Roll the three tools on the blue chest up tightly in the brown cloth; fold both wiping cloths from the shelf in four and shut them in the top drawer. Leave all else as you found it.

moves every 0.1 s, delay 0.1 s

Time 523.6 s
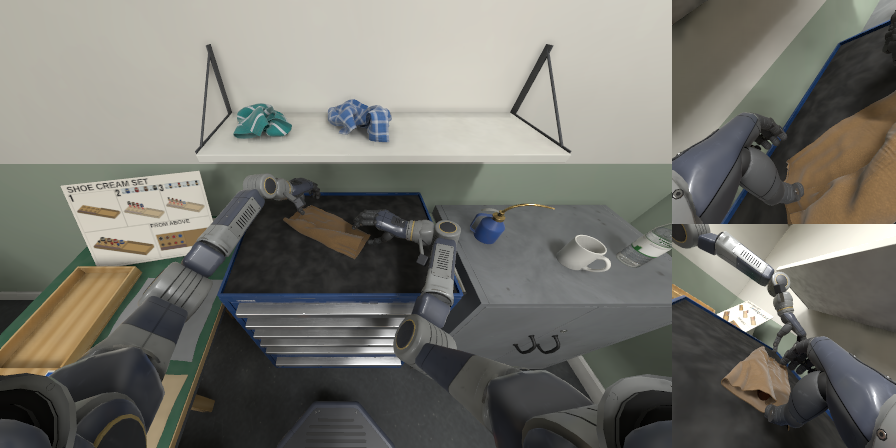C546 R524636370436572526433431527062t515509625i521585625m504586625r488586622l473587609e545623283 L477633403513596524443527422066t515494624i521412626m504413625r488413621l473414610e425601300 E500546

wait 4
L500499498
R500499499
hold
hold
R497501498501499501500
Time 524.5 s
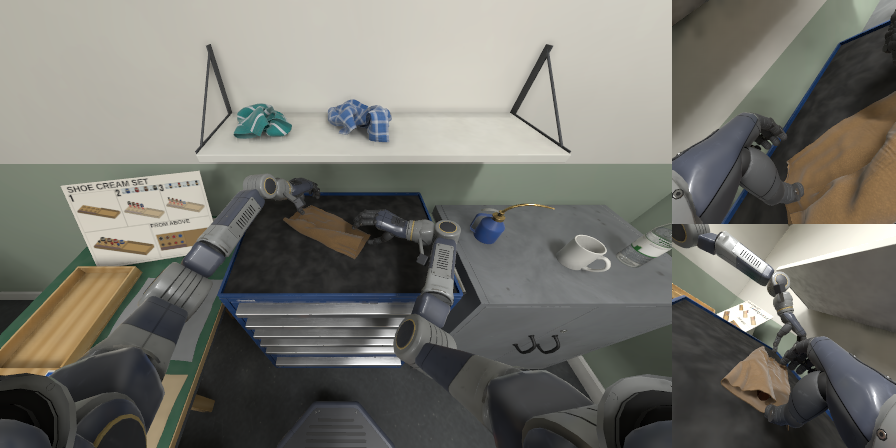C546 R524636370436572526433431527062t515509625i521585625m504586625r488586622l473587609e545623284 L477633403513596524444527422066t515494624i521412626m504413625r488413621l473414610e425602300 E500546

R494502497501498503500
R492502497501498503500
R492501498501498502500
R492500500
R491499501
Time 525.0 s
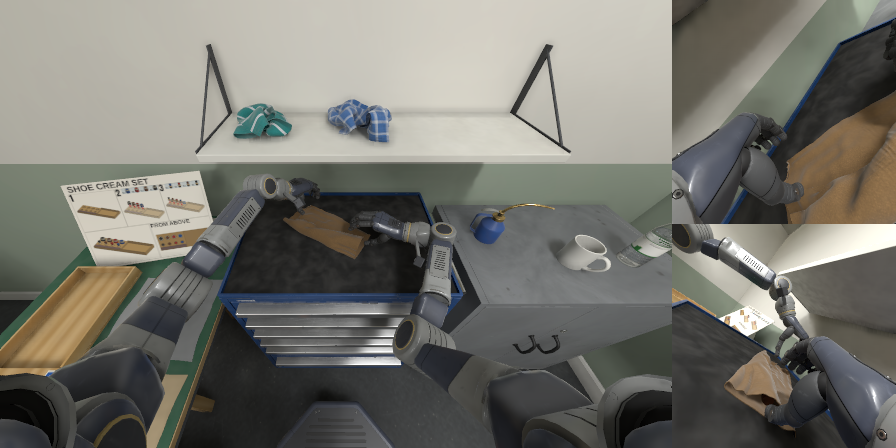C546 R520637369432569525435428524062t515509625i521585625m504586625r488586622l473587609e544623284 L477633403513596524444527422066t515494624i521412626m504413625r488413621l473414610e425602300 E500546

R491499501
R492499502
R492499502
R492499501
R491499501
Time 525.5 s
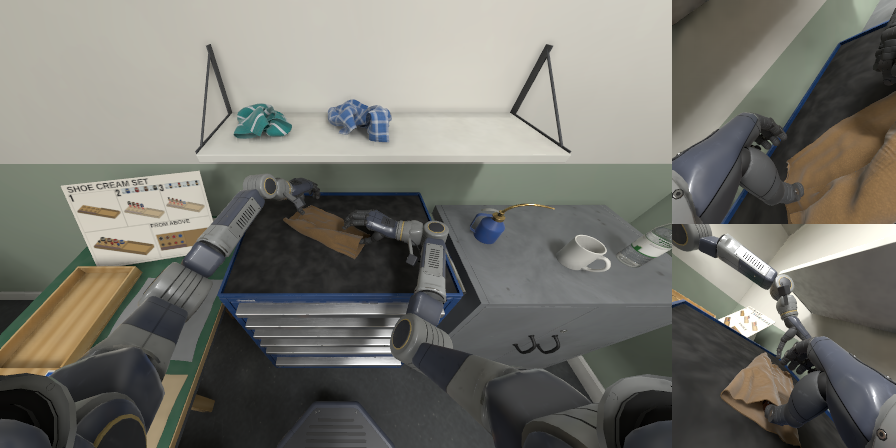C546 R515637371432569525435428524062t515508625i521585625m504586625r488586622l473587609e543623284 L477633403513596524444527422066t515494624i521412626m504413625r488413621l473414610e425602300 E500546

R491499501
R492500502
R493500502
R495499500
hold
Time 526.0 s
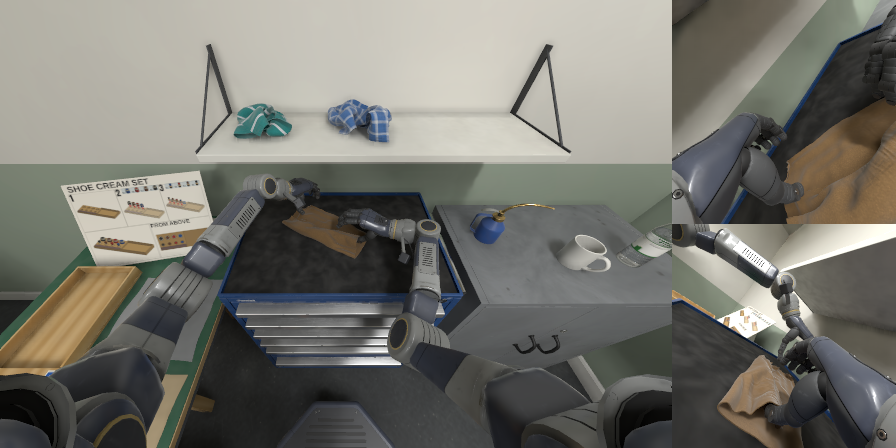C546 R511637372432569525435428524062t515508625i521585625m504586625r488586622l473587609e541622284 L477633403513596524444527422066t515494624i521412626m504413625r488413621l473414610e425602300 E500546

hold
hold
hold
R506500497t500508500i500491500m500492500r500492500l500493500 L500499498t500494500i500504500m500505500r500505500l499500499
R512500495t500512500i500488500m500488500r500488500l500489500 L499500497l499500499
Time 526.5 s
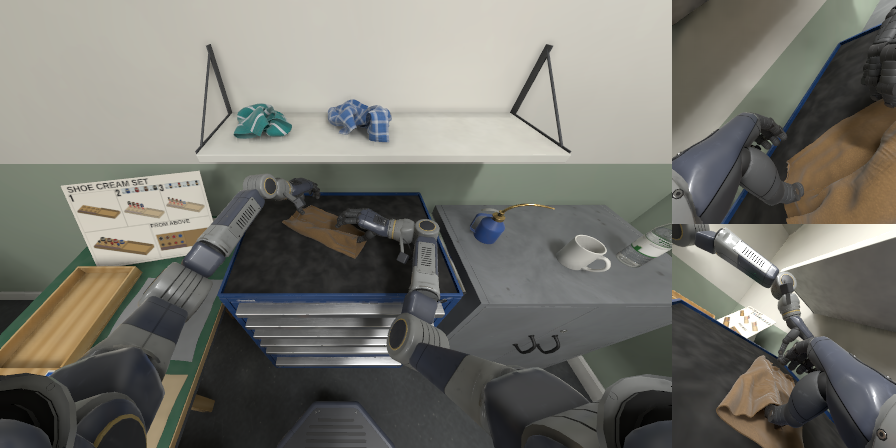C546 R511637372432569525435428524059t515510625i521584625m504584625r488584622l473586610e542622284 L477633403513596524444527422064t515493624i521413626m504414625r488413621l473415610e425602300 E500546

R514499494t500511500i500488500m500488500r500488500l500490499 L499500496t500494500i500504500m500505500r500505500l499499499
R514498494t500510500i500495500m500490500r500494499l500491499 L499499496t500496500i500505500m500504500r500504500
R513498495t500503500i500495500m500495500r500494499l500496500 L499499497t500499500i500501500m500501500l499499498
R513498495t500503500i500496500m500496500r500496500l500496500 L499500497t500491500i500504500m500503500l499501498
R513498495t500503499m500499500r500493500l500494500 L498500497t500499500i500502500m500501500l500496498
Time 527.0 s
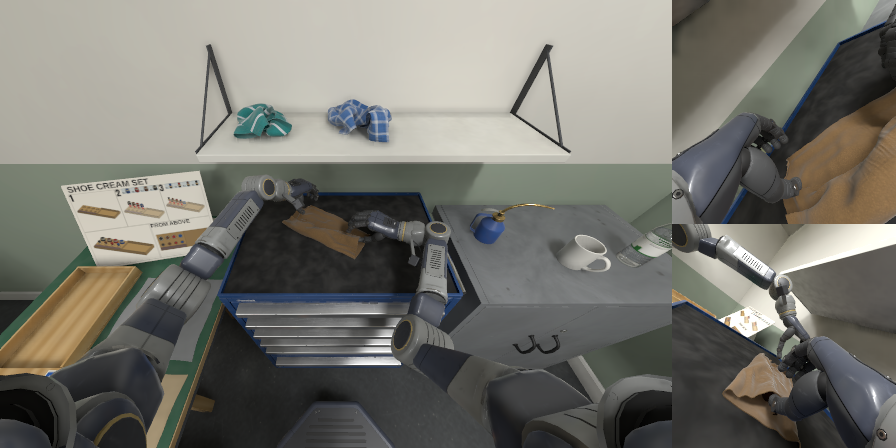C546 R519636370432569525435428524033t515522625i521570625m504570625r488570621l473573609e544623283 L477633402513596524443527422052t515486624i521419626m504420625r488420621l473418610e425602300 E500546

R513497495500500499500t501513497i500493499m500496499r500494500l500494500 L498499497t500492499i500505499m500503499l500500499
R513494496497503495500t500504499i500498500m500499500r500496500 L499499496t500503500i500501500m500500499l500501500
R512490497495506490500t500498500i500501500r500503500l500503500 L499500496m500499500e497498500
R509490498494508488500 L499499497m500499501
R507492498494508488500t500496501m500501500 L499498497i500499500
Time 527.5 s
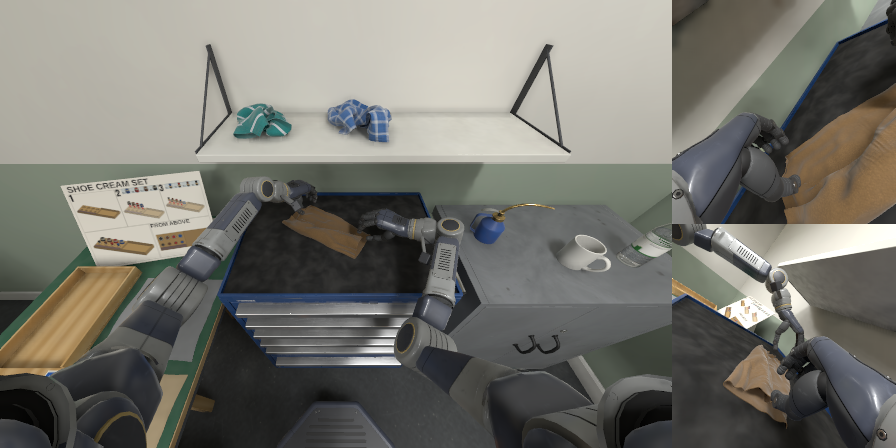C546 R526633368444579525429438534027t515526624i521568625m504568625r488568621l473570609e545624282 L476633401513596524443527422049t515485624i521421625m504420625r488420621l472418609e423602299 E500546

R504494499494508488500 L499500497
R501497499493508489500 L498500497
R500499499492507489500 L498499497
R499499499492507489500 L499499497
R498500500492508489500 L499500497
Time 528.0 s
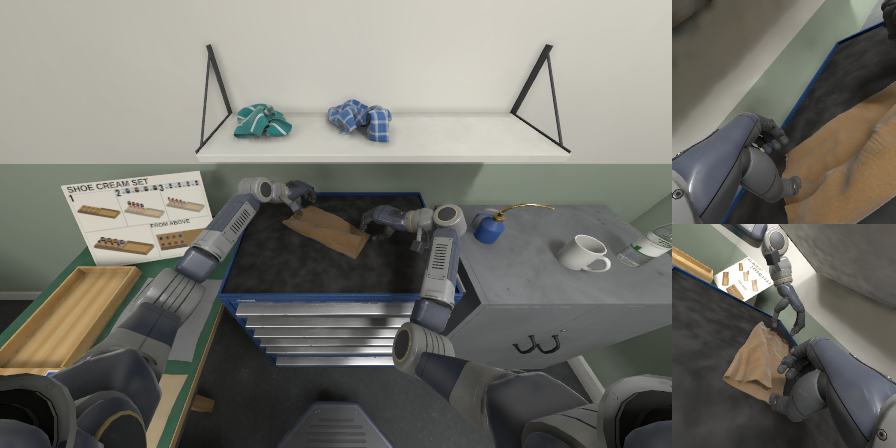C546 R528633368466592519424461552030t515524624i521569625m504569625r488569621l472571609e544625281 L475633400513596524444527422050t515485624i521421625m504421626r488420621l472418609e422603298 E500546

R498502500492508490500 L499500496
R497504500492508490500 L499499496
R497505500492507490500 L499499497
R499503500496504494500
R500501499499501498500
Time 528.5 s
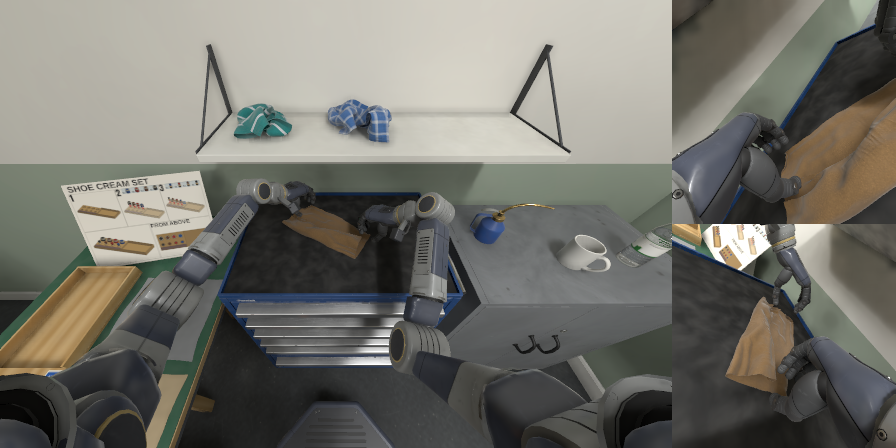C546 R527635368484598509427482566030t515524624i521569625m504569625r488569621l472571609e542624282 L474633399513596524443527422050t515485624i521421625m504421626r488420621l472418609e422604297 E500546

hold
hold
hold
R500499499
B503500500
B513500500
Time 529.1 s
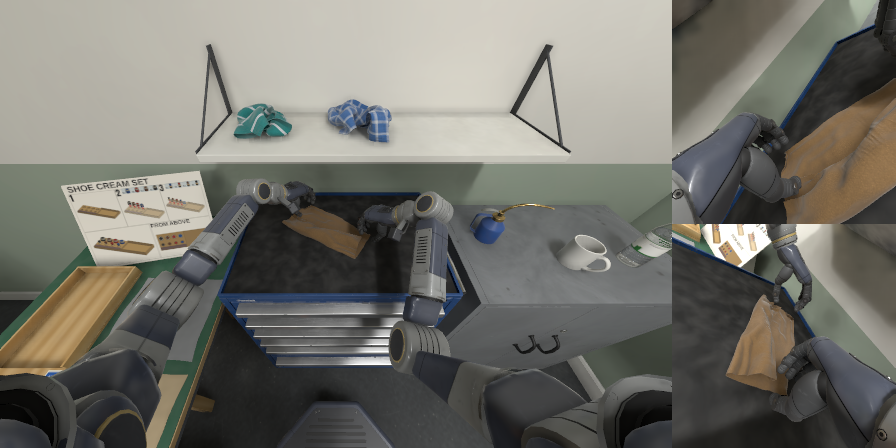C546 R527635368485598509427482566030t515524624i521569625m504569625r488569621l472571609e542624283 L474633399513596524444527422050t515485624i521421625m504421626r488420621l472418609e421604298 E500546

B523500500
B526500500
B520500500
B509500500
hold
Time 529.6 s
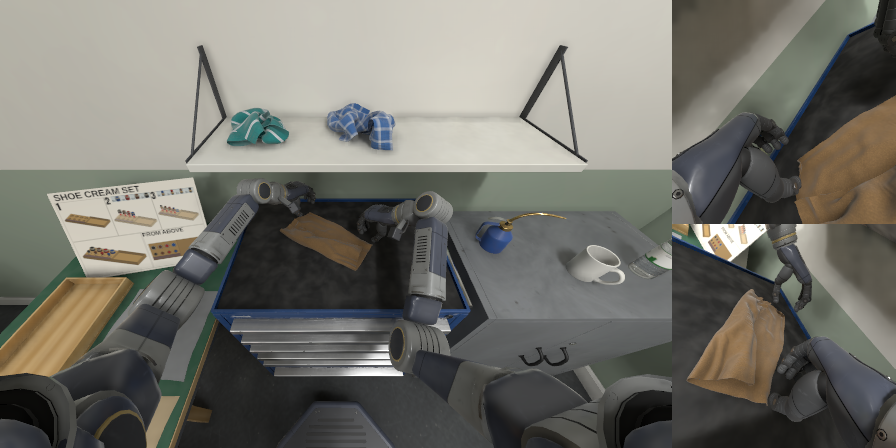C547 R527636367485598508427483566030t515524624i521569625m504569625r488569621l472571609e542623279 L474635398513596523443526422050t515485624i521421625m504421626r488420621l472418609e421604294 E500546

hold
hold
hold
hold
hold
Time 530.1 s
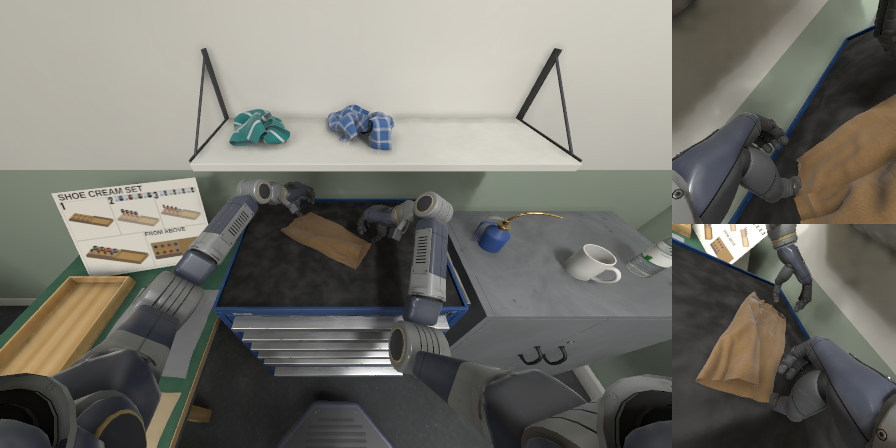C546 R527635369485598509427483566030t515524624i521569625m504569625r488569621l472571609e542623282 L474634400513596524443527422050t515485624i521421625m504421626r488420621l472418609e422604297 E500546

hold
hold
hold
R498502502499501499500 L504501501
R495505506497501498500 L507504505
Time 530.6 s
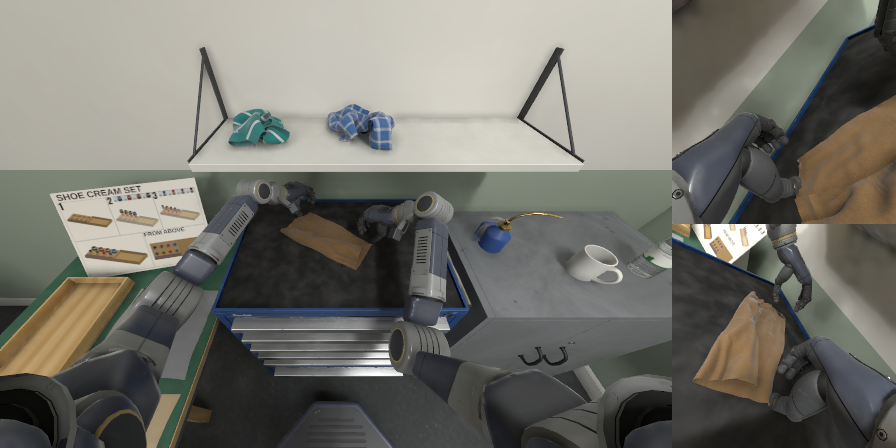C546 R527636369485599509427483567030t515524624i521569625m504569625r488569621l472571609e542623283 L475634400513596524444527422050t515485624i521421625m504421626r488420621l472418609e422604298 E500546

R494506506496501497500 L508505506499500501500
R495507504496501497500 L508505505
R496507502497501497500 L507505503499500501500
R497507502497501496500 L506507501
R498508501496501497500 L504508500500500501500
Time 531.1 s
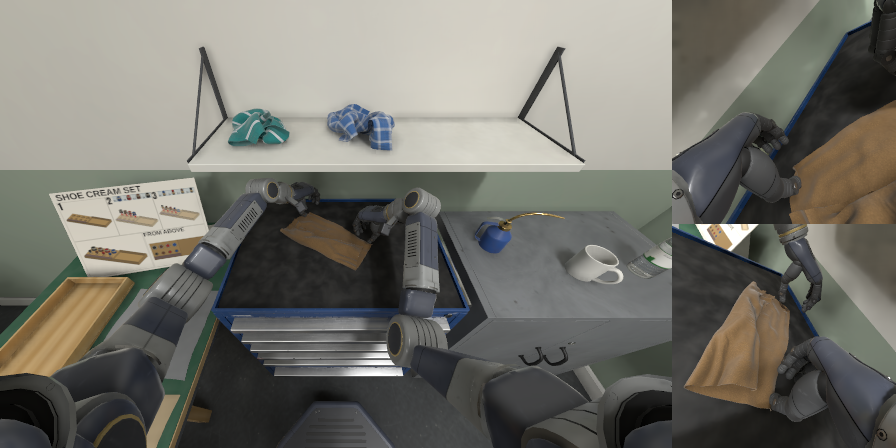C546 R524640371492600501428493569030t515524624i521569625m504569625r488569621l472571609e541621285 L479637402512597522443525422050t515485624i521421625m504421626r488420621l472418609e426602300 E500546

R500509500497501497500 L502510500
R500509500498501497500 L501510500
R500509499498500497500 L501509499
R500505498 L500505498
L500501498500500500500
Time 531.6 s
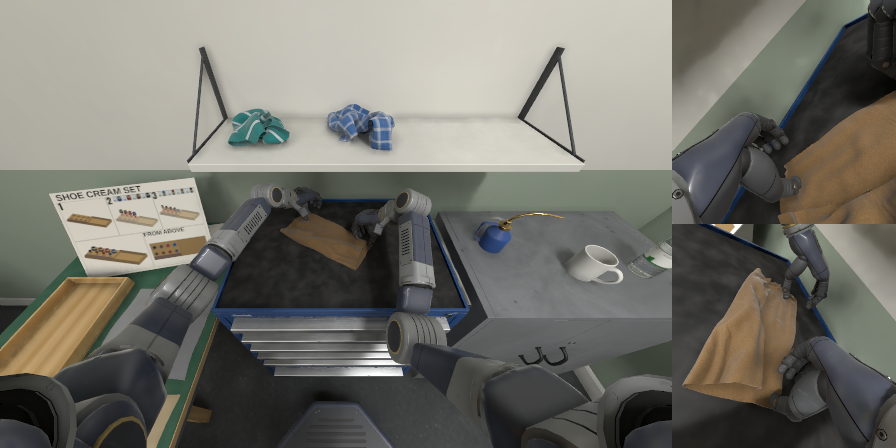C546 R524644371497600497428500569029t515525624i521569625m504569625r488569621l472571609e541621286 L479642403511597522443525422050t515485624i521421625m504421626r488420621l472418609e428603300 E500546

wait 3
Rt499500500
R500500500t500505500i500495500m500495500r500495500l500495500
R499500501
R498500501r500495500l500495500
R498500501t500504500i500495500m500495500r500495500l500495500
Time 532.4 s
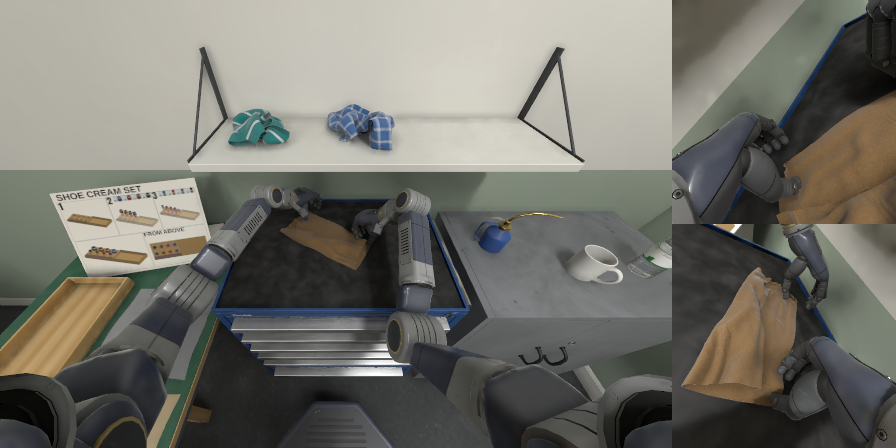C546 R524644372497600497428500569021t515528624i521565625m504565625r488565621l472567609e540620286 L479642403511597522443524422050t515485624i521421625m504421626r488420621l472418609e428603300 E500546

R498500501t500504500i500495500m500495500r500495500l500495500
R498500501i500495500m500495500r500495500l500495500
R498500501t500504500i500495500m500495500r500495500l500495500
R498500501t499504500i500495500m500495500r500495500l500495500
R498500501t499504500i500495500m500495500r500495500l500495500
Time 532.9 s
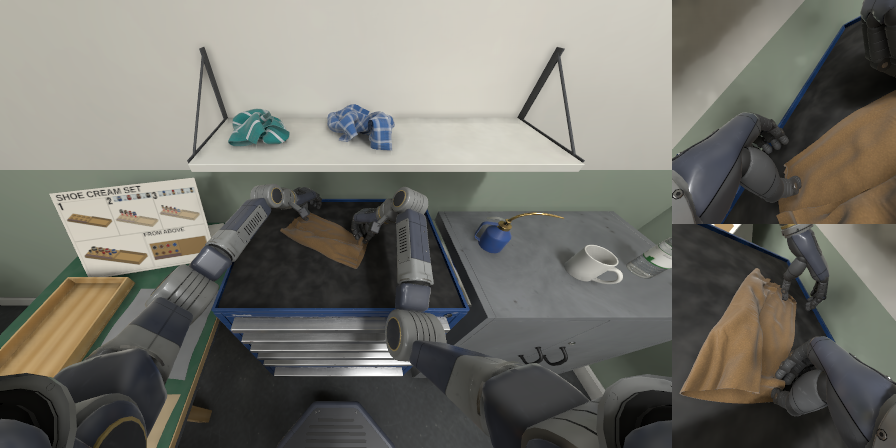C546 R523644373497600497428500569010t516533624i521558625m504558625r488558622l472559609e540620287 L479642403511597522443524422050t515485624i521421625m504421626r488420621l472418609e428603300 E500546

R498500501t500504500i500495500m500495500r500495500l500495500
Rt500505500i500495500m500495500r500495500l500495500
Rt500505500i500494500m500495500r500495500l500495500
R500500499t500506500i500494499m500495500r500495500l501495500
Rt500507500m500496500r500496500
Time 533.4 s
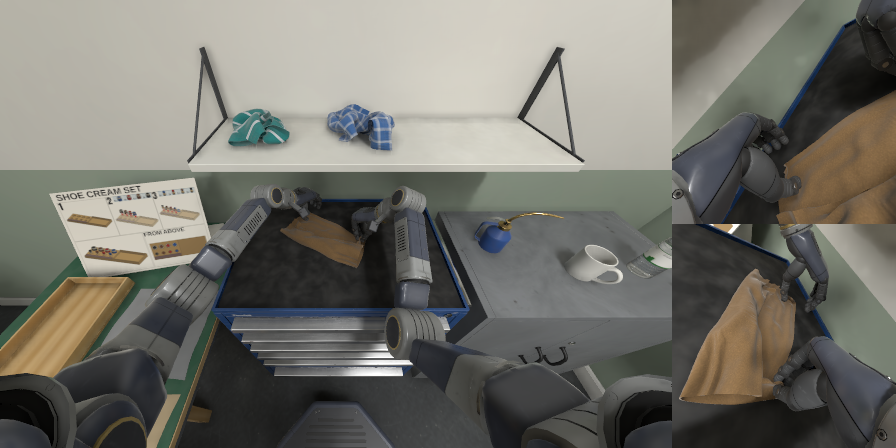C546 R522644374497600497428500569000t515537625i521552626m504550626r488550622l472552609e540619288 L479642403511597522443524422050t515485624i521421625m504421626r488420621l472418609e428603300 E500546

Rt500506499m501498499
Rt501512496i499492497m501496498
Rt502519493i498488495m501494497
Rt502522491i498486494m501493496
Rm500494497
hold
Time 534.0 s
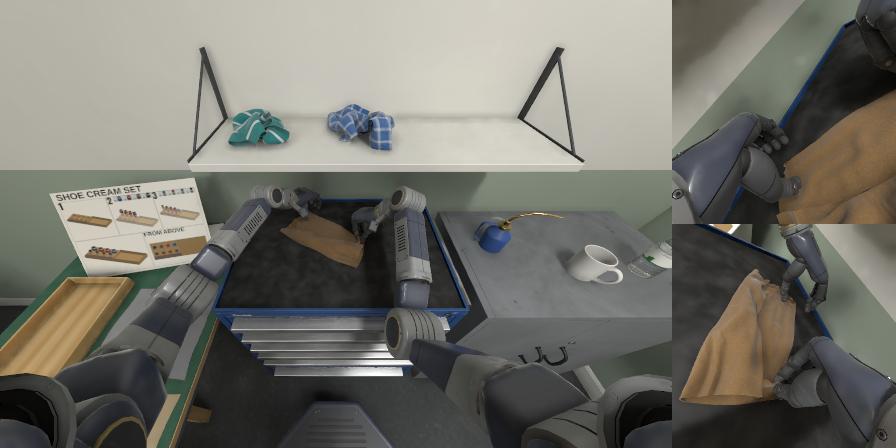C546 R522644374497600497428500569000t514539625i520552626m504548626r488547622l473549609e540619288 L479642403511597522443524422050t515485624i521421625m504421626r488420621l472418609e428603300 E500546

hold
R501498499
R501496499
R500495499
R500494499
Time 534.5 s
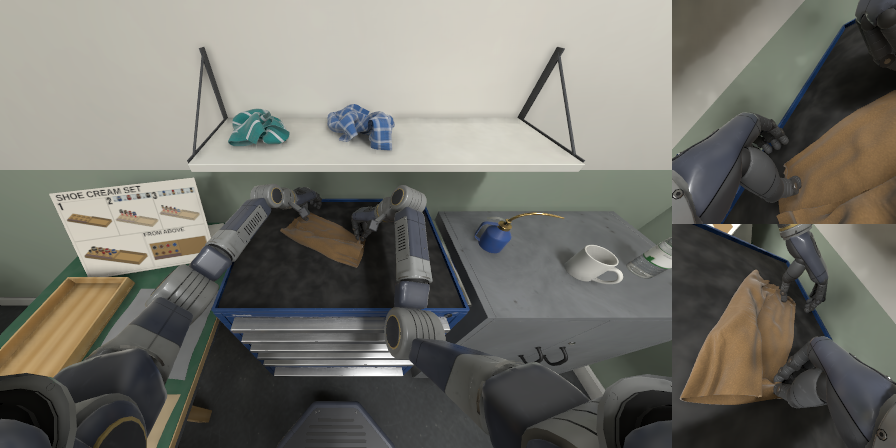C546 R522643374497600497428500569000t514539625i520552626m503547625r488547622l473549609e540619288 L479642403511597522443524422050t515485624i521421625m504421626r488420621l472418609e428603300 E500546

hold
hold
hold
R500500503500498501500 L497499496
R500501507500495501500 L494499493
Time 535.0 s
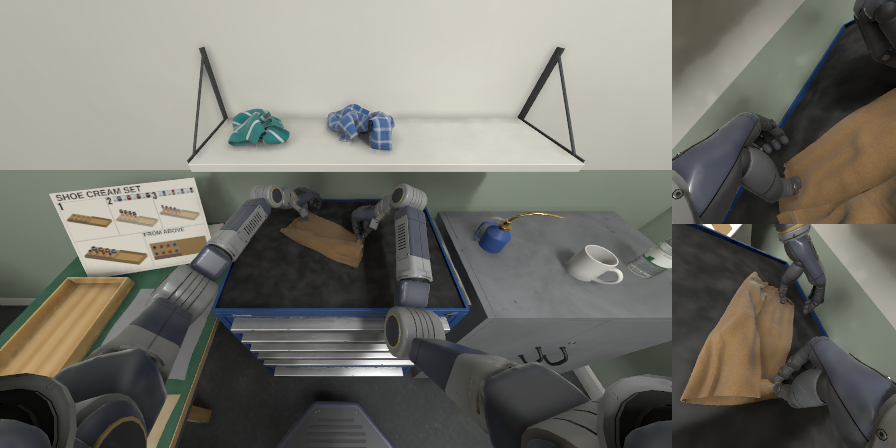C546 R522643375496600497427499568000t514539625i520552626m503547625r488547622l473549609e540618289 L478642402511597522443524422050t515485624i521421625m504421626r488420621l472418609e427604300 E500546

R500501508500494500500 L493499492
R499499508501494500500 L493500492
R498499507501494501500 L493500491
R498499507501494501500 L493499491
R498499508501494500500 L494499491
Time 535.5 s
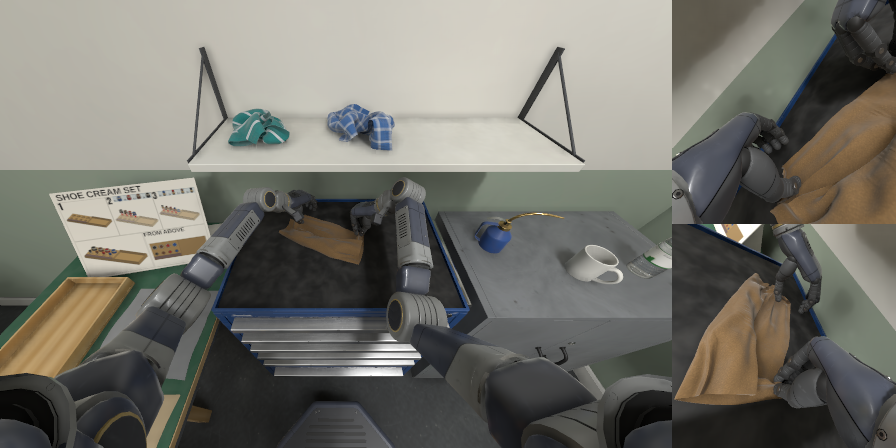C546 R521643380496600497419498559000t514539625i520552626m503547625r488547622l473549609e541613295 L474642398511597522443525422050t515485624i521421625m504421626r488420621l472418609e424607296 E500546

R498499508500494500500 L495499491
R498499507500494501500 L495499491
R497499507501494501500 L495499490
R497499507501494500500 L496500490
R497499506501494500500 L495499490
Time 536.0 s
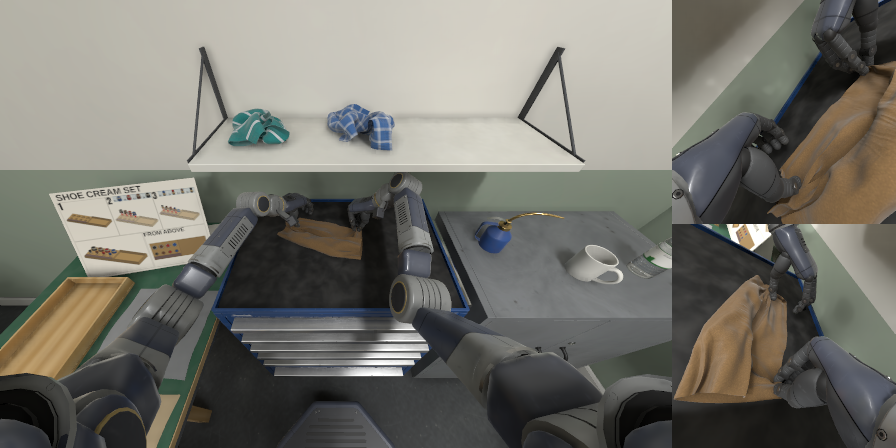C546 R519643384496600497413498549000t514539625i520552626m503547625r488547622l473549609e543606301 L471642394511597522443525422050t515485624i521421625m504421626r488420621l472418609e420610292 E500546

R497499506501494501500 L496499490
R496499506500494501500 L497499489e494501495
R496499506500494501500 L497499489
R497499505501494501500 L497499490
R498499502501496500500 L499500493
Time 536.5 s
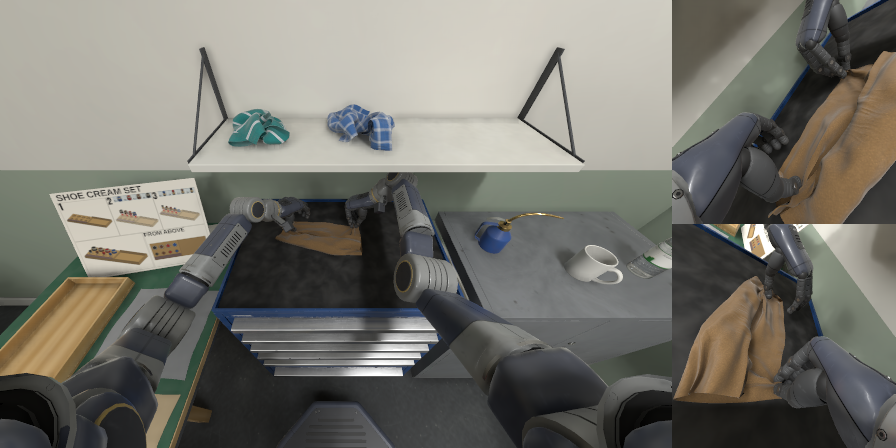C546 R517643389495600497408496538000t514539625i520552626m503547625r488547622l473549609e545597307 L469642389511597522443525422050t515485624i521421625m504421626r488420621l472418609e417612287 E500546

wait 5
R501499498 L501499499
hold
hold
hold
L501495499500502500500t500496500i500504500m500505500r500504500l500504500
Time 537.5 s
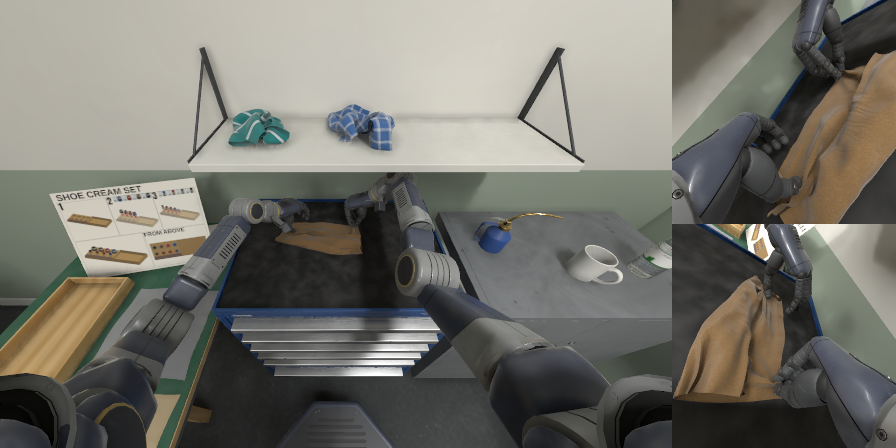C546 R517643389495600497407496537000t514539625i520552626m503547625r488547622l473549609e545596307 L469643388511597522443524422050t515485624i521421625m504421626r488420621l472418609e417612287 E500546

L501491499500504501500t500490500i500511500m500506500r500511500l500511500
L501491499501506501500t500495500m500506500l500506500
L500492499501508502500t500496500i500505500m500506500r500505500l500505500
L500494500501510502500t500497500i500502500m500505500r500502500l500502500
L501496500501512502500
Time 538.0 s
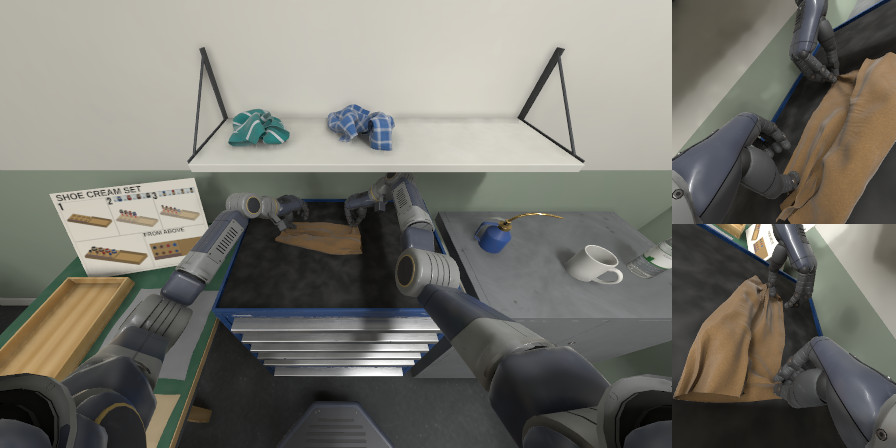C546 R517643389495600497407496537000t514539625i520552626m503547625r488547622l473549609e545596307 L469639389511597522434524429034t515479624i521430625m504429626r488430621l472426609e417609290 E500546

L501497499501512503500i500503500r500506500l500507500
L501497499501512503500t500491498i500506499m500503499r499500500l500501500
L501498499501512502500t500499500i500499500m500500499r500499500
L501498499501512502500i500498500
L501498499501512503500
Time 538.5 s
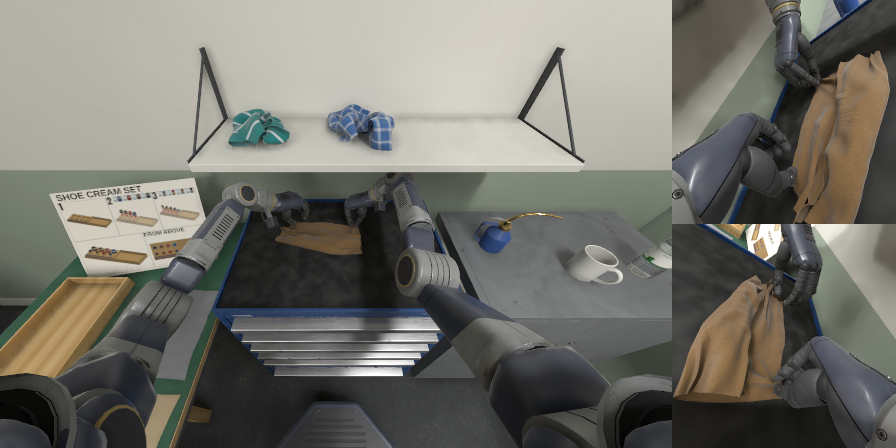C546 R517643389495600497407496537000t514539625i520552626m503547625r488547622l473549609e545596307 L469638389512597521418521447025t515472624i521433625m504432625r487431621l472429609e418605294 E500546

L501498499500512503500
L501499499500512502500
L501499499501511502500m500500501
L500499498501506502500
L501499498
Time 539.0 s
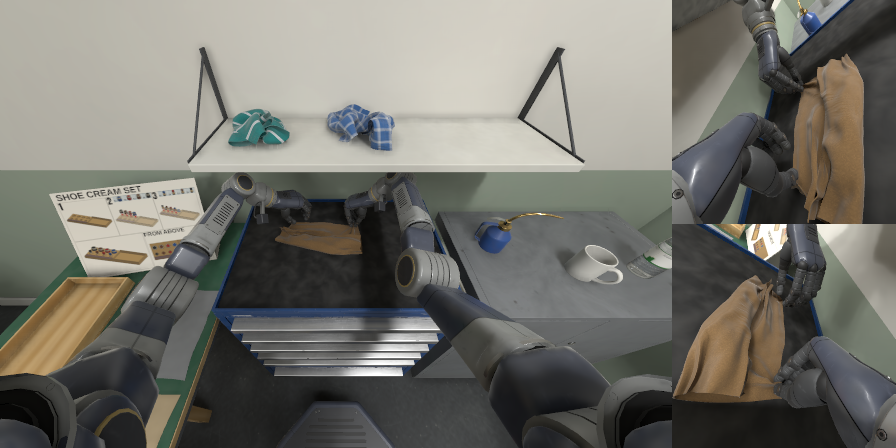C546 R517643389495600497407496537000t514539625i520552626m503547625r488547622l473549609e545596307 L470638389512597519408518466029t515475624i521432625m504431625r488431621l472429609e420600299 E500546

L501499498500500500500
hold
L500500499
L501502503499502502500
L502503507498505505500
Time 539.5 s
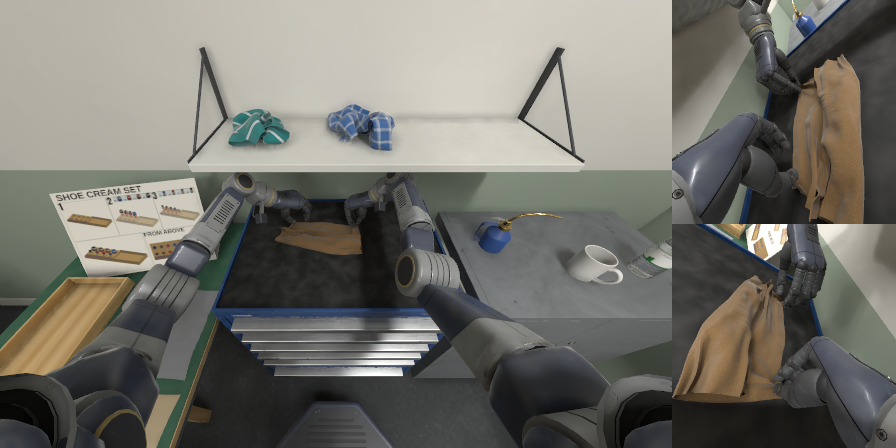C546 R517643389495600497407497537000t514539625i520552626m503547625r488547622l473549609e545596307 L470638390511598518407516467029t515475624i521432625m504431626r488431621l472429609e421599300 E500546

L503504507498506506500
L503505506498506506500
L502507503497506506500
R500499497 L502508501498505506500
L501508499499503505500
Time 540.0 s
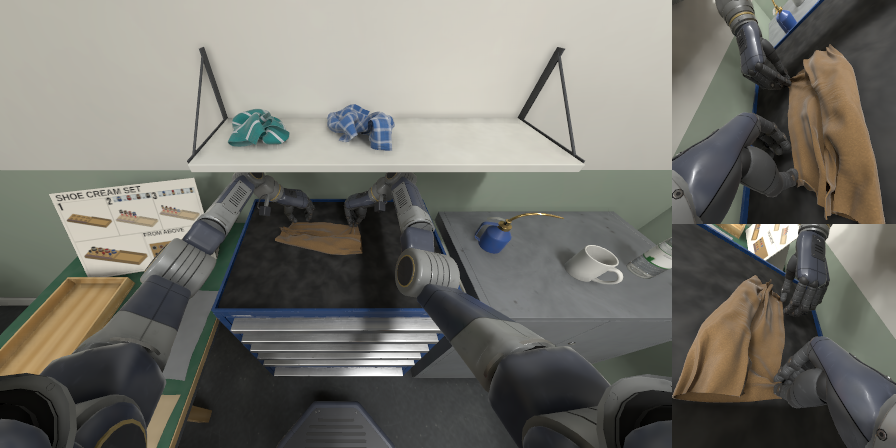C546 R517643389495600497407496537000t514539625i520552626m503547625r488547622l473549609e545596307 L470642393501599513403504478029t515475624i521432625m504431626r488431621l472429609e430590308 E500546

L500507498499501504500
L500504497
L501501498500500501500
hold
hold
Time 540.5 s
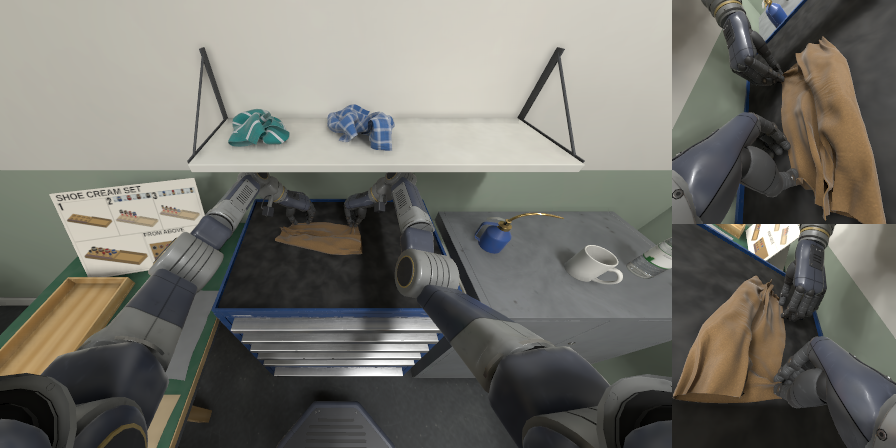C546 R517643389495600497407496537000t514539625i520552626m503547625r488547622l473549609e545596307 L470645393498599512402500479028t515475624i521432625m504431626r488431621l472429609e433589309 E500546

L499498497499502499500
L499496496499504497500i501499500
L501496494
L501498492
L500501494
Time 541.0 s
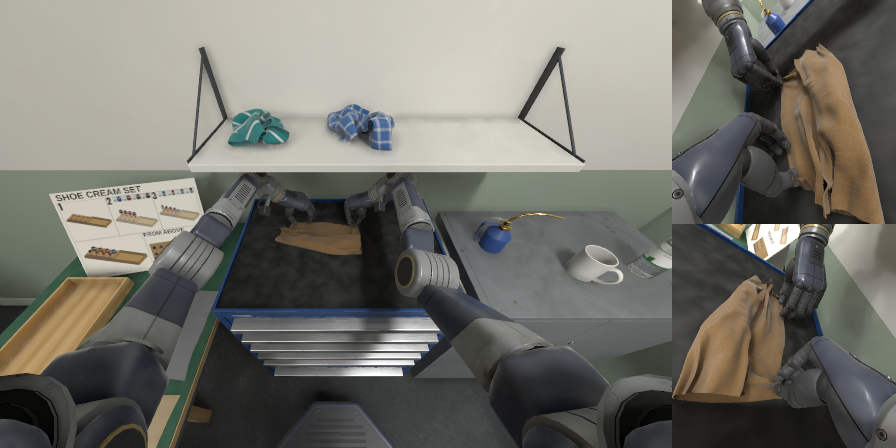C546 R517643389495600497407496537000t514539625i520552626m503547625r488547622l473549609e545596307 L470644391501599511402503483029t515475624i522431625m504431626r488431621l472429609e432590308 E500546

L500503497i499500500
hold
hold
hold
L502500498t500495500i500504500m500506499r500505500l500505500
L503500498
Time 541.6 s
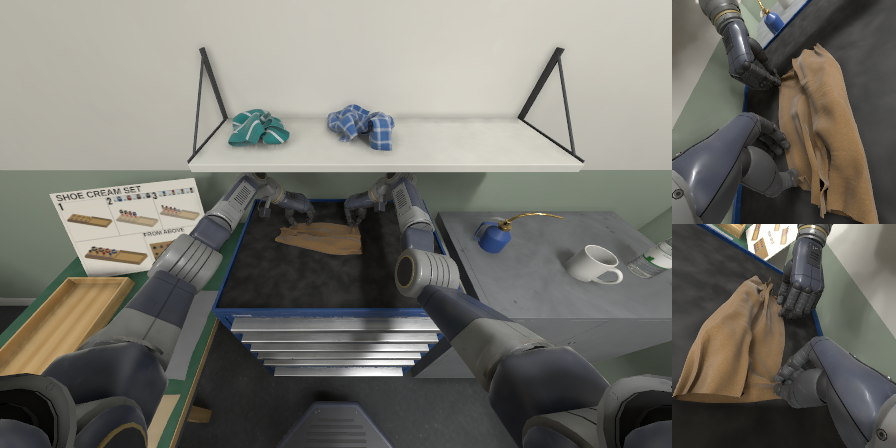C546 R517643389495600497407496537000t514539625i520552626m503547625r488547622l473549609e545596307 L470645391501599511402503482029t515475624i521431625m504431626r488431621l472429609e432590309 E500546

L503500499i500504500l500505500
L504500499t500495500i500504500m500504500r500505500l501506500
L504500498i500504500m500504500r500505500l501506500
L504500498t500495500i500504500r500505500l500506500
L504500498t500495500i500504500m500504500r500505500l500505500
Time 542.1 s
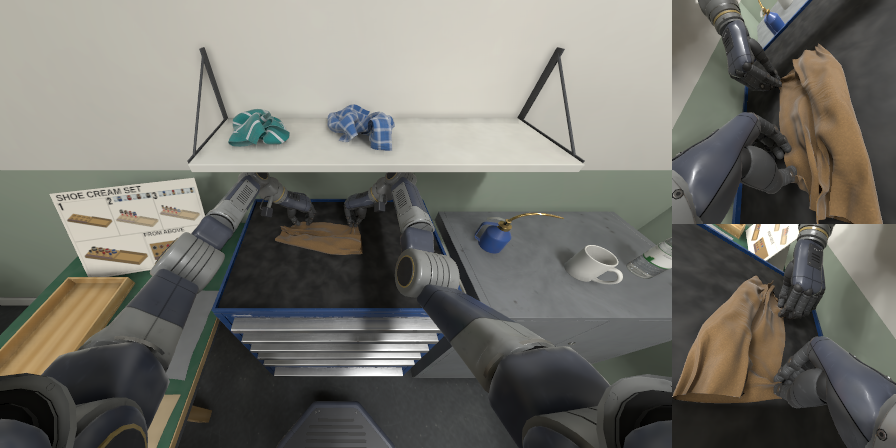C546 R517643389495600497407496537000t514539625i520552626m503547625r488547622l473549609e545596307 L472645392501599511402502482016t514470625i521438625m504440625r488439622l473439609e433589309 E500546

L504500498t501494499i500504500m500504500r500505500l500505500
L503499499t501494499i500505500m500504500r500505500l500506500
L503499499t501494500i500505500m500504500r500505500l500506500
Li500505500m500504500r500505500l500506500
Lt500497500i500505500m500504500r500505500l500505500
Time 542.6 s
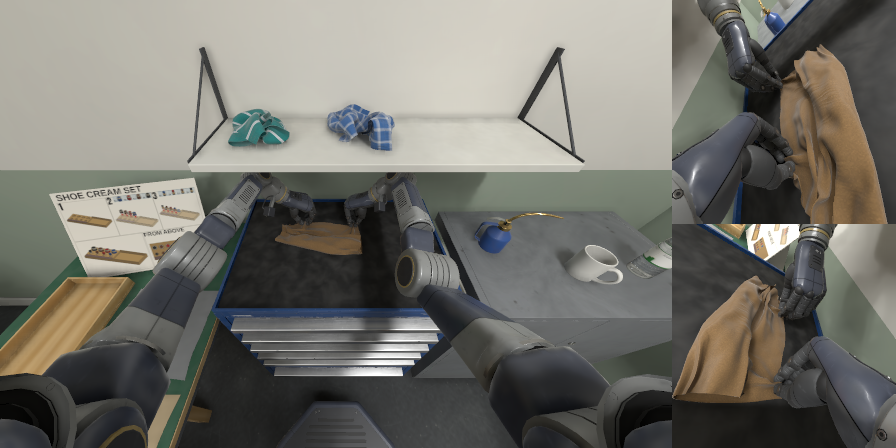C546 R517643389495600497407496537000t514539625i520552626m503547625r488547622l473549609e545596307 L474645392501599511402503482002t515462624i521445625m504445625r488447622l472447610e434589309 E500546

Lt500495500i500505500m500504500r500505500
Lt500494500i500506499m500504500r500504500
Li500507498m500505500
L501500497t500492499i500505499
Lt501490497i500507498m500501500
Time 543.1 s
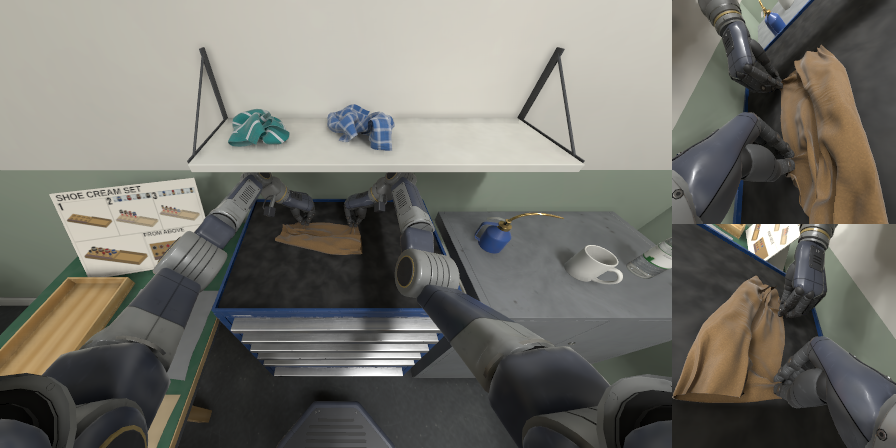C546 R517643389495600497407496537000t514539625i520552626m503547625r488547622l473549609e545596307 L474644392501599511402503482000t515461626i521447626m504451625r488453622l472451610e434589309 E500546

Lt502483494i499511496m500502498
Lt502477491i498514495m500504497
hold
R501498498500500501500 L500499498
R502494495502500505500 L500494497500500497500
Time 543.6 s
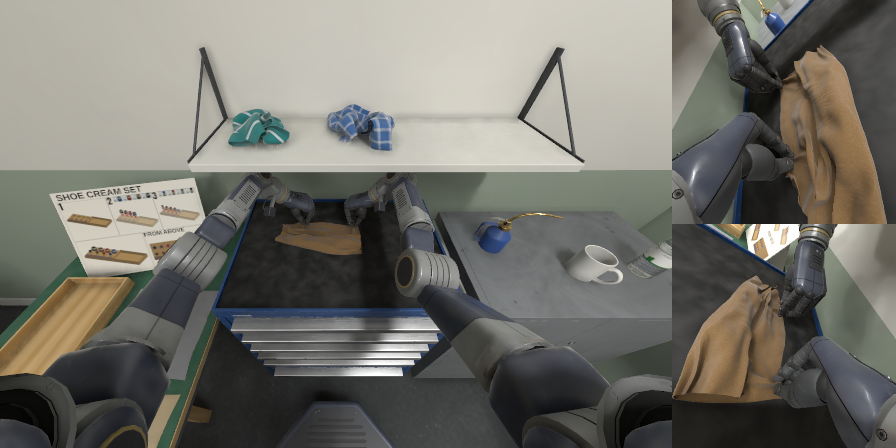C546 R517643389494600497407496537000t514539625i520552626m503547625r488547622l473549609e545596307 L474644392501599511402503482000t513460626i520448626m504453624r488453622l472451610e434589309 E500546

R503489492503500508500 L499489497500500493500
R503488490504500508500 L498486495500500491500
R502488490504500508500 L498486494501500491500
R502489489503500507500 L498487493501499492500e489504496
R503489489503500506500 L497488492500499493500
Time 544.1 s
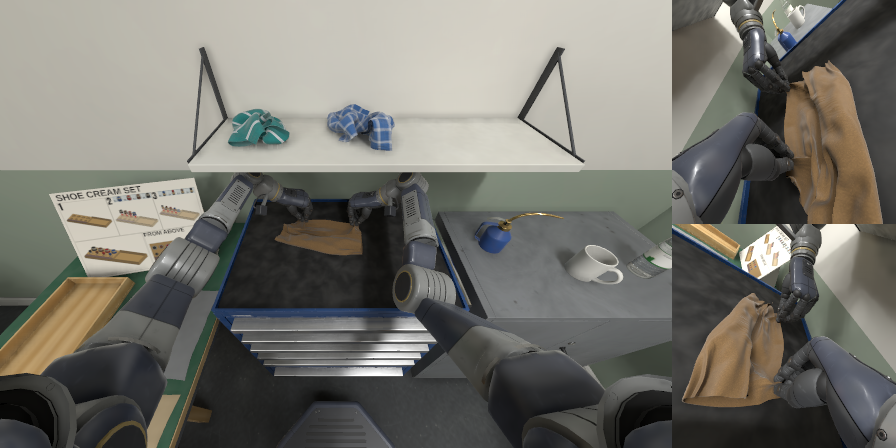C546 R517637384480598504409480537000t514539625i520552626m503547625r488547622l473549609e544605301 L473638390515598512403517482000t513460626i520448626m504453624r488453622l472451610e429592307 E500546

R502490488503500506500 L497489491500499493500
R502491488503500507500 L498489491501499492500
R502491487503500506500 L498489490501499492500
R502491487503501505500 L498490489501499493500
R501492487502501505500 L498490489501499494500
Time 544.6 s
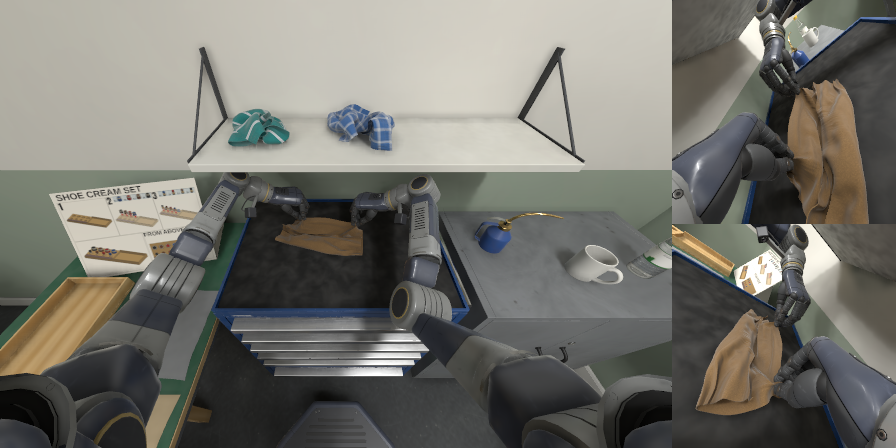C546 R518632378469595510412467536000t514539625i520552626m503547625r488547622l473549609e543612295 L472632386529595513407531481000t513460625i520448626m504453624r488453622l472451610e422598301 E500546

R501493487502501505500 L499490489500499494500
R502493486502501504500 L499491489500499494500
R502492486503501504500 L498492489501499495500
R501493487503501504500 L499493488501499495500
R501494486502501504500 L499493487501499495500
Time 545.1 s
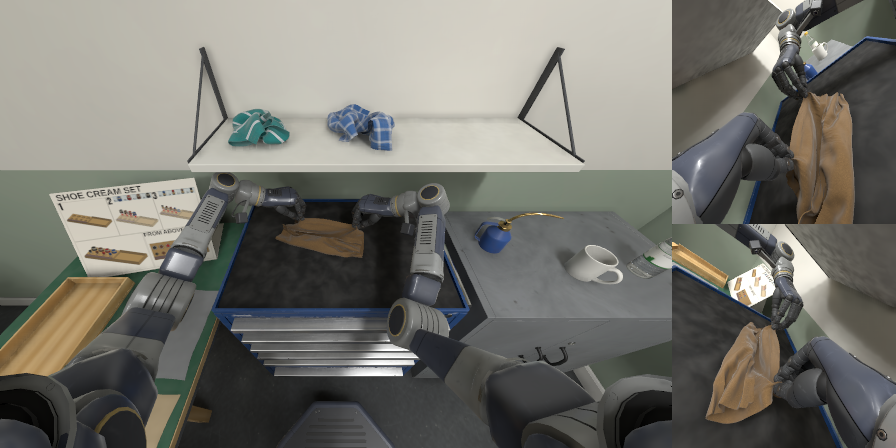C546 R518628372462591516416459536000t514540625i521552626m503547625r488547622l473549609e541618289 L472628380539591515411541479000t513459625i520448626m504453624r488453622l472451610e419604295 E500546

R501494485502501504500 L499494487500499495500
R501495487503501504500 L499494488500499495500
R501497492502501503500 L499496492
hold
R501499499
